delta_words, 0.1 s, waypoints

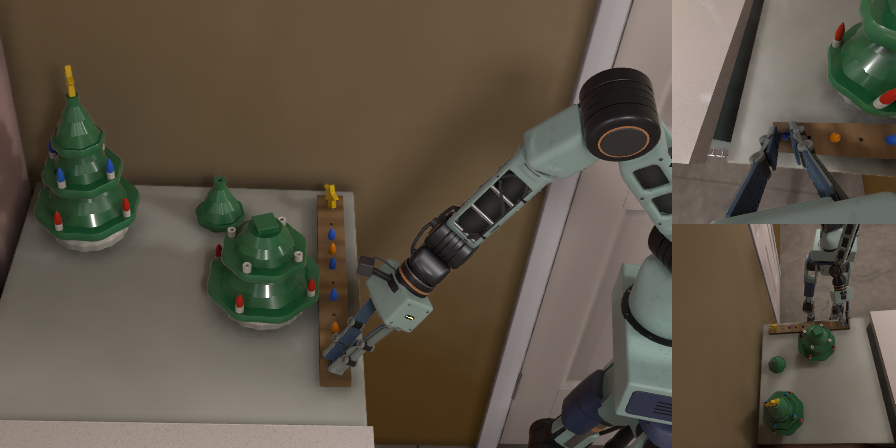R 82 1224 1021, -57 80 -18, -30 0 95, 19. Camera 1269, 4 67 74, 100 -6 0

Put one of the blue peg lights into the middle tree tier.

R right 0 tipaway 0
